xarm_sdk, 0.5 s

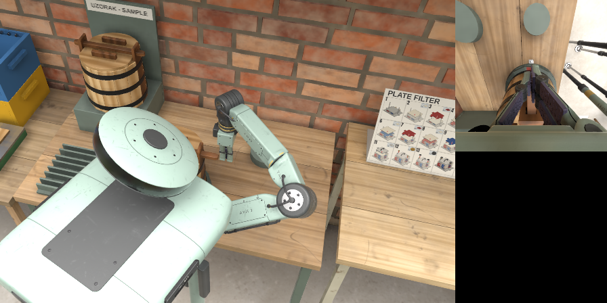R 522 37 266, -1 0 -100, -94 -34 1, 0. Base. Camera -328 -484 1423, 56 34 -75, 55 -84 3
arm.set_servo_cartesian([522.0, 36.5, 265.6, 179.7, 0.2, -70.2])
arm.set_gripper_position(0)
base.move(0.0, 0.0, 0.0)

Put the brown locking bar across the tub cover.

arm.set_servo_cartesian([524.2, 49.9, 265.6, 179.7, 0.0, -70.2])
arm.set_gripper_position(3)
base.move(-0.1, 0.0, 0.0)
